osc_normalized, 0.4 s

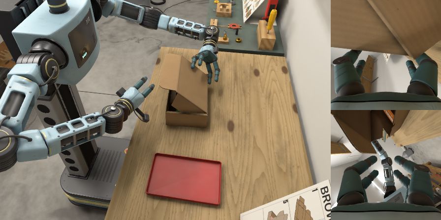R 355 -92 1019, 21 95 -21, -63 -4 -78, 35, tips 19 -26 131, 19 26 131, -19 26 131, -19 -26 131. L 568 97 963, -4 -97 -23, 65 14 -75, 100, tips 18 58 131, 19 -58 131, -19 -58 131, -19 58 131. Base. Camera 575 -799 1675, -14 67 -73, 98 18 -2

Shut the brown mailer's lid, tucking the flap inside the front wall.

[-0.056, 0.325, 0.021, -0.304, 0.679, -0.159, 0.37, 0.000, 0.000, 0.000, 0.000, 0.000, 0.000, 0.000, 0.000, 0.000, 0.000, 0.000, 0.000, 0.000, 0.000, 0.000, 0.000, 0.000, 0.000, -0.78, 0.000, 0.000, 0.000, 0.000, 0.000, 0.000, 0.000, 0.000, 0.000, 0.000, 0.000, 0.000, 0.000, 0.000, 0.000]
